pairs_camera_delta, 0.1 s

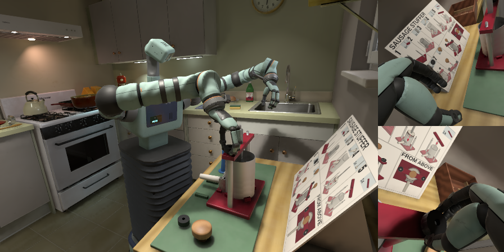R 114 64 577, 6 96 27, 43 22 -87, 28, tips 10 19 104, 17 60 105, 4 58 104. L 351 -94 920, -27 95 18, -27 -25 93, 39, tips 13 -13 104, 18 -65 106, 4 -65 105. Base. Camera 448, -6 -96 -28

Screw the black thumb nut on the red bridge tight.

R: position x=+2 y=+0 z=+0 rotation rx=+0.1 ry=-0.1 rz=+0.0 grip=-16 thumb thumb_x=+3 thumb_y=+7 thumb_z=-1 index index_x=+0 index_y=-4 index_z=-1 middle middle_x=+0 middle_y=-1 middle_z=-1 | L: position x=+0 y=+0 z=-1 rotation rx=+0.0 ry=+0.0 rz=+0.1 grip=+1 thumb thumb_x=+0 thumb_y=+0 thumb_z=+0 index index_x=+0 index_y=-1 index_z=+0 middle middle_x=+0 middle_y=-1 middle_z=+0
